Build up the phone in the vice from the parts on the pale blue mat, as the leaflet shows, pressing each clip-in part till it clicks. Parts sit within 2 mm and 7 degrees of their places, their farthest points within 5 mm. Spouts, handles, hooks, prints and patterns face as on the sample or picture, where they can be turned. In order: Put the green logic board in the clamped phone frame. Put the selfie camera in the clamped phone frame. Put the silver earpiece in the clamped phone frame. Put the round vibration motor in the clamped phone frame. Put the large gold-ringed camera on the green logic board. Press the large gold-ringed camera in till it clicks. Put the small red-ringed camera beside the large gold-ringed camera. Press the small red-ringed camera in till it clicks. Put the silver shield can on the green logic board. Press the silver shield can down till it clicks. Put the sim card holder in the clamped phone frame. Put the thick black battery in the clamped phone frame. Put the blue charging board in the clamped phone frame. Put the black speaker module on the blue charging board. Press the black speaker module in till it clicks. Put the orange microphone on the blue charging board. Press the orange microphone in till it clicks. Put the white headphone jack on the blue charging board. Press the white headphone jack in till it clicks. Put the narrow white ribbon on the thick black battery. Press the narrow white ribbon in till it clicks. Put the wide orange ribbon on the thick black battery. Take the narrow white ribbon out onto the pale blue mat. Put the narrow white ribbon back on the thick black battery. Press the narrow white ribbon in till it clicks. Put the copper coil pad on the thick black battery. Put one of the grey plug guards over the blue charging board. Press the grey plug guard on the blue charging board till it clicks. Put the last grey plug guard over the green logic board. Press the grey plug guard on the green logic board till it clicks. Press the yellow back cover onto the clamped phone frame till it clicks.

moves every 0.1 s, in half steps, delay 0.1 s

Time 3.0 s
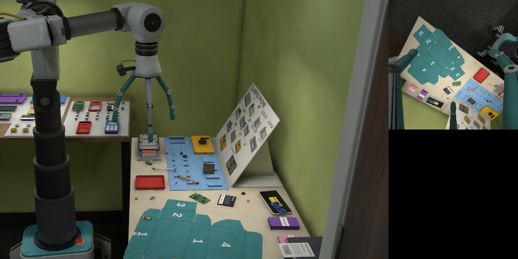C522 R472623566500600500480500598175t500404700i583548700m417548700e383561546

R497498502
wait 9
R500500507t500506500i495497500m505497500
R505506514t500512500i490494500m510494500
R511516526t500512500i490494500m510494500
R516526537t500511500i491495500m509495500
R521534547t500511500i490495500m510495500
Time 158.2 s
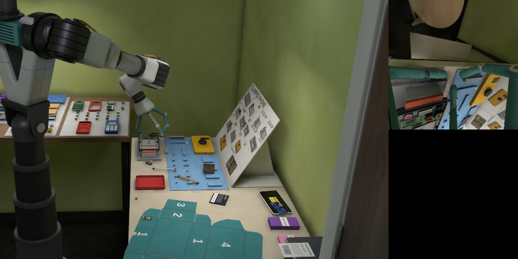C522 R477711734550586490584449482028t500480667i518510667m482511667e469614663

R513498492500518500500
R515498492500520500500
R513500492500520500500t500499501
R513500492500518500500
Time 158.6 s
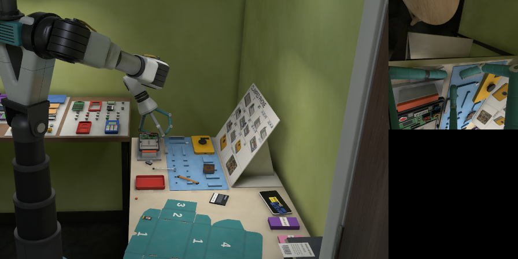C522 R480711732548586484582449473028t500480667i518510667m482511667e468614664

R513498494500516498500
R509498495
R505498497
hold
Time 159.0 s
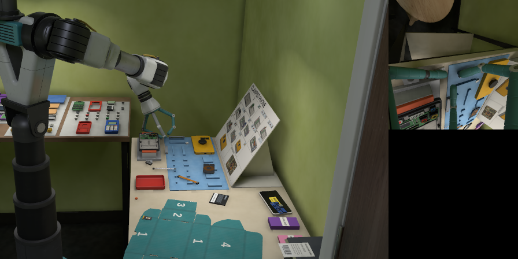C522 R482711731547586481579449467028t500480667i518510667m482511667e468614665

Rt500498501
hold
Rt500496501i502501500m498501500
R498494500t500496501
R498488500500498502500t500496501
R498486502500490510500t500496501
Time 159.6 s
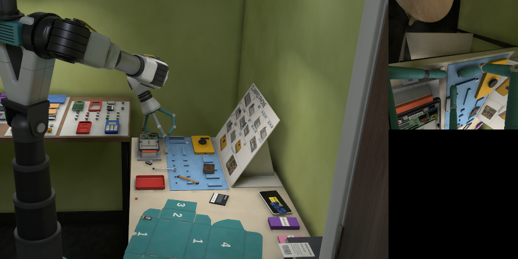C522 R482711731548586481579449467032t500478668i519511667m480511667e468614664

R498486502501480520500t500499500
R495490503502472527500t500502499
R491494503504468529500
R488498502504468529500
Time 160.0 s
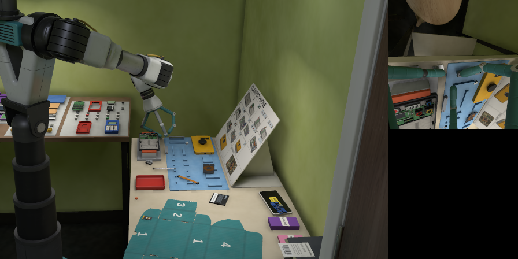C522 R481710732539591487588459477033t500477668i520511667m480512667e475613659

R486502502503468531500
R485502504503468531500
R485504504503470531500
R483504504504470529500
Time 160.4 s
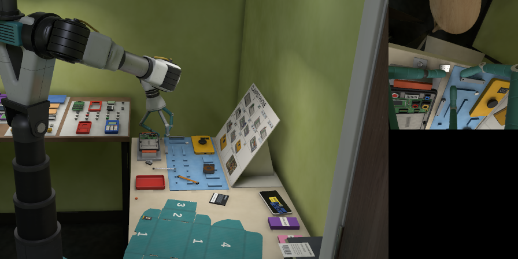C522 R478711733523597495597477496033t500477667i520511667m480512667e480614652

R483504504504470529500
R483504504502470529500
R485502504502472525500
R490500502502482516500
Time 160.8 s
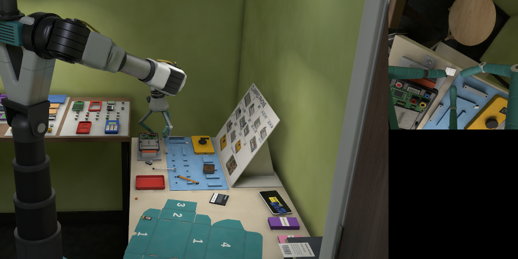C522 R474712734505600499599495514033t500477667i520511667m480512667e482615649

R494498501
hold
hold
Rt500503500i498499500m502499500
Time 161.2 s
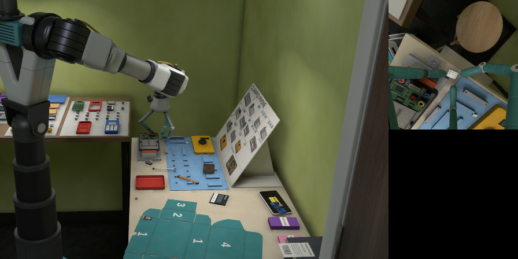C522 R473712735500600500598500519033t500478667i520511667m480512667e482616649

Rt500503499i497498499m503498499
Rt500510495i488493494m512493494
Rt500502499i498499499m502499499
Rt500498502i502501502m498501502
hold
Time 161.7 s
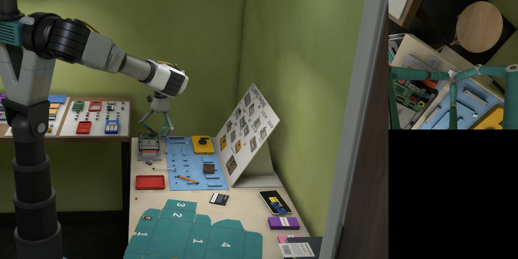C522 R473712735500600500598500519018t500484665i513508665m487508665e482616649

hold
R496502499500498500500
R494506499500494500500
R494512499500488500500
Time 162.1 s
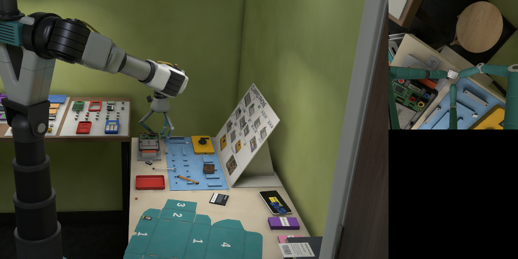C522 R473713735500600500598500521025t500481667i516509667m483510667e482616649

R494514501500486500500
R494514499500486500500
R496512499500490500500
hold
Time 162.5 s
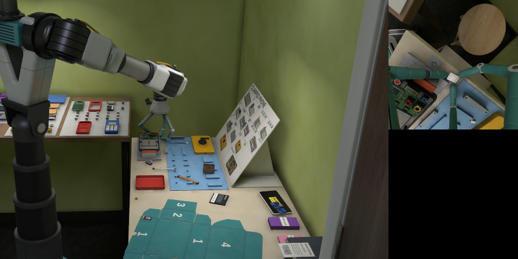C522 R473716735500600500596500528025t500481667i516509667m483509667e481617649

hold
hold
R496500499t500502500i498499500m502500501
R496496499t500505500i496498500m504499501
Ri496498500
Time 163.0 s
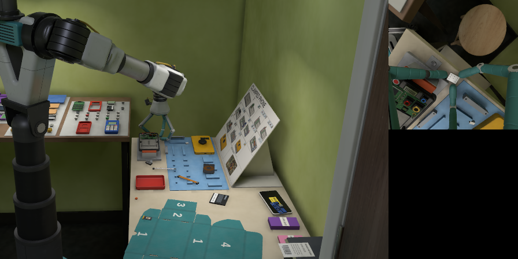C522 R473716735500600500596500529024t500482667i515509667m483509666e481617650

Rt500505500i496498500m504498501
Rt500505500i500501500m499500500
Rt500501499i497499498m503499498
Rt500501498i495497497m505497497
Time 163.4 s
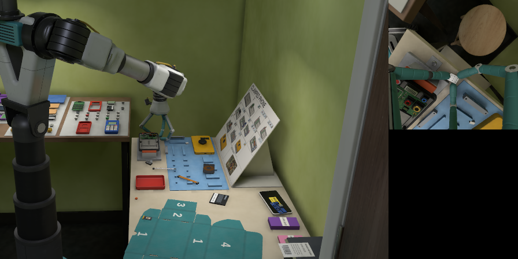C522 R472715735500600500596500529017t500488667i514508668m485509668e481617650

R498498500
Ri496498498m504498498
Rm504499498
hold
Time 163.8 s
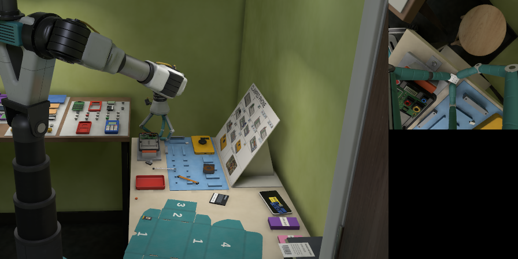C522 R473715735500600500596500529016t500488666i514507667m485507667e481617650

hold
R498488500
R498476500
R498456500500504500500e511490492
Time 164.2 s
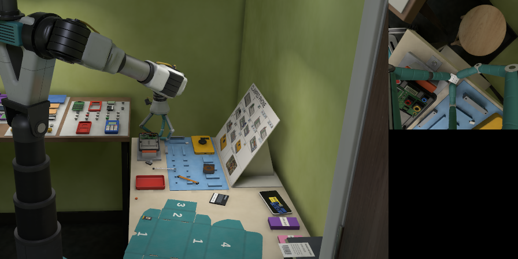C522 R473714735500600500596500529016t500488666i514506667m485507667e481616649

R495440495500508500500
R481428481500514500500
R465428462500518500500
R444446441500520500500
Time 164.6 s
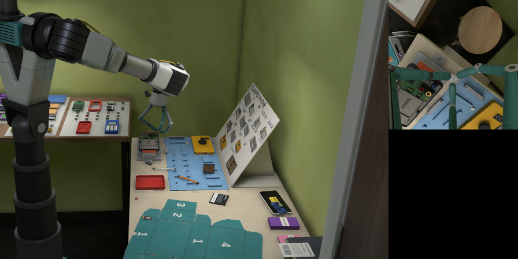C522 R470703732500600501598500522016t500488666i514506667m485507667e486613645

R432470425500520500500
R432496427498516500500
R444510441498514500500
R465520464
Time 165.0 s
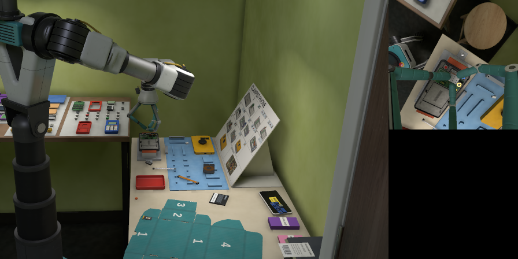C522 R459700720500600501599499511016t500488666i514506667m485507667e490614637

R481522481
R493514493500502502500
hold
R498500500
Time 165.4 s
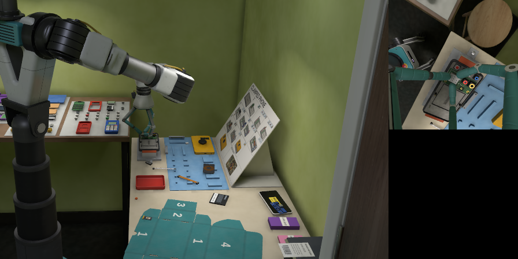C522 R457703718500600500600500509016t500488666i514506667m485507667e490616636

hold
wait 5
R498500500500500498500
hold
R496502501
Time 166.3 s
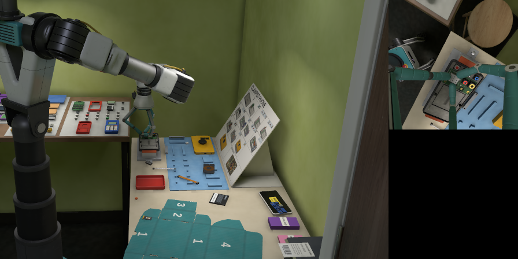C522 R457704718500600500600500509016t500488666i514506667m485507667e490616636

hold
hold
hold
R498500500500498498500
hold
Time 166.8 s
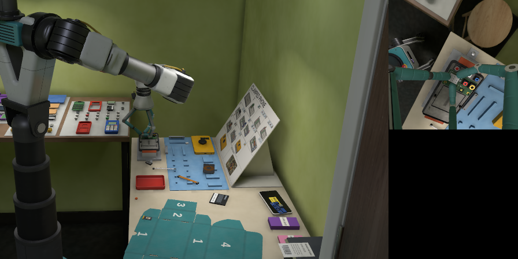C522 R457704718500600500600500509016t500488666i514506667m485507667e490616636

R496502499
hold
hold
R498500500
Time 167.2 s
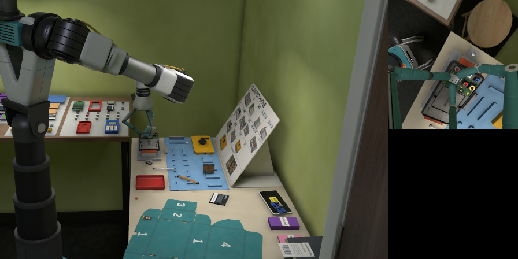C522 R457705718501600501599499510016t500488666i514506667m485507667e490616636

hold
hold
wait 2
Rt500497501i499501499m501501499
Rt500494502i502503500m499502500
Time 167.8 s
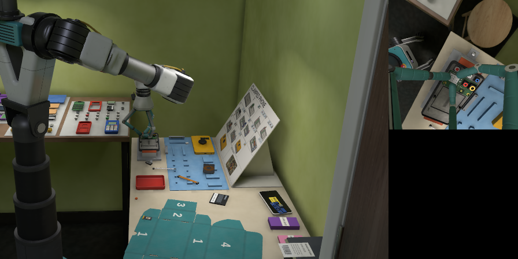C522 R457705718501600501600499510016t500488666i514506667m485507667e490617636

Rt500493502i503503501m498503501
R498496500i504503501m497502501
Rm498501501
Rt500498501i502502501
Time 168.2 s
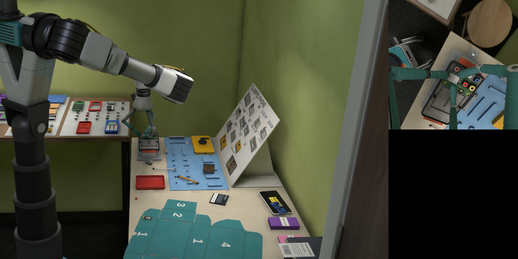C522 R457705718501600501600499510025t500481667i517509667m483510668e490616636

Rt500499500
R498496500
R498492500
R496488499
R496486499i499499500
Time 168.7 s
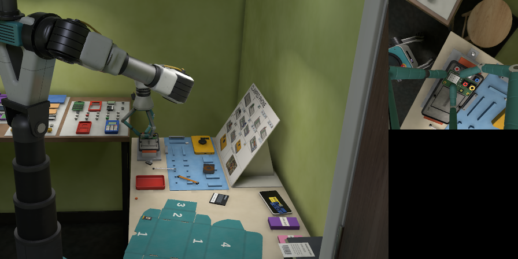C522 R457704718501600501599499510028t500480668i518511668m483510668e490616636

R498488498
R498492500
hold
hold
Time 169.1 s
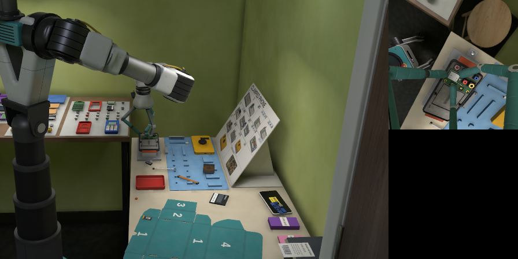C522 R457703718501600501600499510027t500480668i517510668m483510668e490616636

hold
R498498498t500503500i497498500m503499500
R500498498t500505500i495497500m505497500
Rt500505500
Rt500505500i495497500m505497500
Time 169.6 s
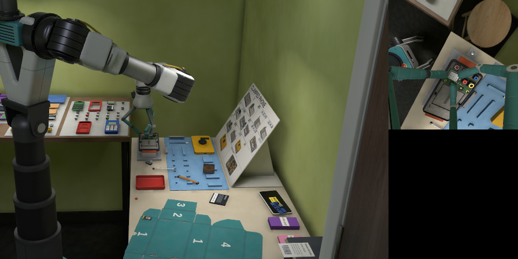C522 R457703718501600501599499510019t500484668i513508668m486508668e490616636

Rt500505500i495497500m505497500
Rt500505500i495497500m505497500
Rt500505500i495497500m505497500
Rt500505500i495497500m505497500
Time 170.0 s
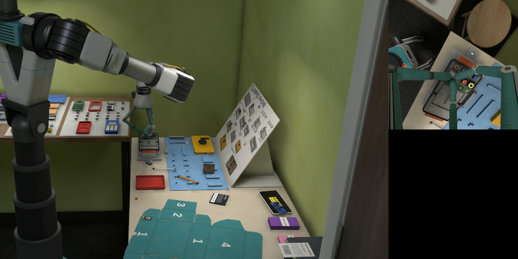C522 R457703718501600501600499510005t500490668i507504668m492504668e490616636

R498506500t500505500i496497500m505497500
R498514500t500502500i499500499m501500499
R498522500t500503498i495498497m505498497
R498524500t500503498i495497497
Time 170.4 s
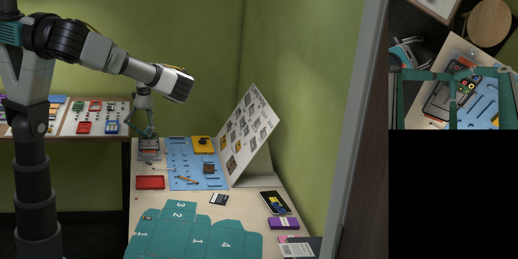C522 R457704718501600501600499510000t500494668i505503668m494503668e490616636

R498526498t500512493i484491490m516491490
R498528498t500520486i475485481m526485481
R498528498t500524482i470483475m531483475
R498524498m530483477
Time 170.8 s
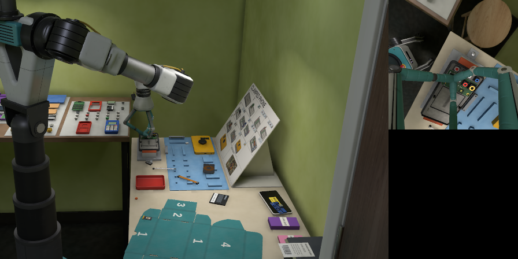C522 R457705718501600501600499510000t500497664i504502665m495502665e489617636

R498514498i470483478
R498502498
R498490498
R498480498
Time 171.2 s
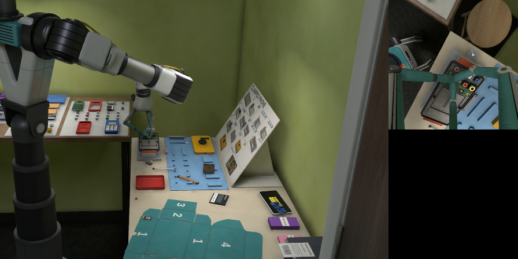C522 R457705718501600501600499510000t500497664i504502665m496502665e490616636

R496478497
hold
hold
R498496500
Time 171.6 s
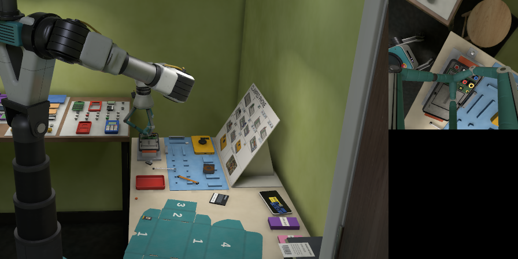C522 R457703718501600501599499510000t500496665i504502665m496502665e490615636

hold
R498496500i471484477m529484477
R498488500t500514489i480489485m520489485
R499476496t500494498i500501497m500501497
R499466478500502500500t500481502i515511502m485510502
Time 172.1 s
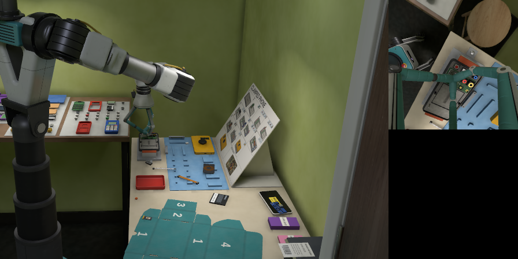C522 R457702718501600501599499510000t500496665i504501665m496501665e491615636

R501462456500504500500t500481503i517512503m483512503
R503474424e530496434
R505488398500504500500m495503501
R506502380498506500500i501500500
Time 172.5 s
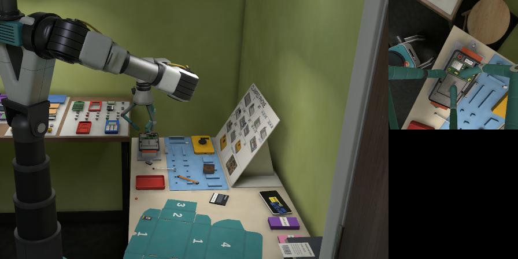C522 R458696709501600501600499508036t500476667i520513668m479513668e496613626

R507506374
R507508374498506498500
R505510371t500501501i499499500m501499500
R505510371498506500500
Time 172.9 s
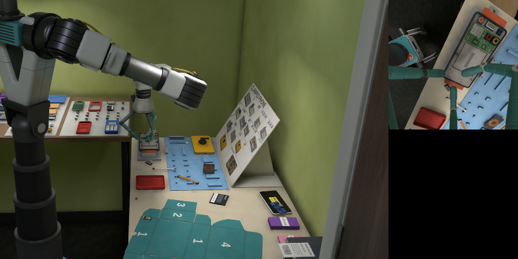C522 R460698686502600501600498505036t500476667i521513668m479513668e501611606

R505510371498506500500t500501500
R507510374498506500500
R507510372498506500500
R505510371500506500500
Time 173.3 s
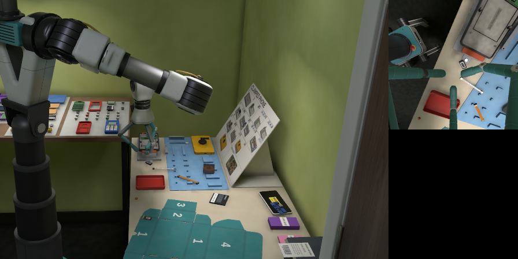C522 R461700663502600500600498501034t500477667i520512668m480512668e503606585

R505510371500506500500
R505508371
R507510374498504498500
R507510374498506498500
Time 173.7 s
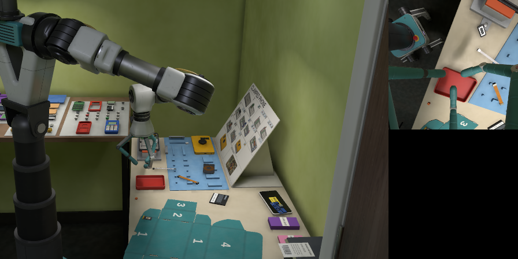C522 R463702640502600501600498498034t500477667i520512668m480512668e501596565

R507510374
R507508372498506500500
R505508371500506500500
R507508372500506500500
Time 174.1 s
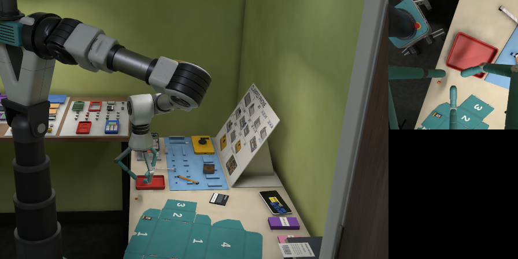C522 R465704617503600500600497494034t500477667i520512668m480512668e496582548

R507510372500506500500
R507510376498506500500
R506512382
R503518399498504498500
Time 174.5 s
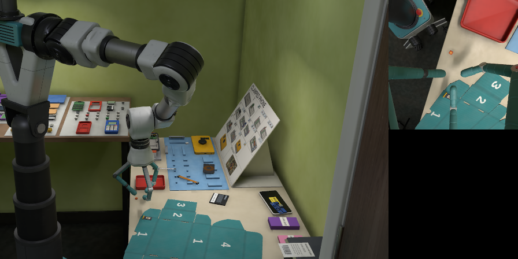C522 R467706594503600500600497491034t500477667i520512668m480512668e490567539

R502524419
R501526450
R500526474500502500500
hold
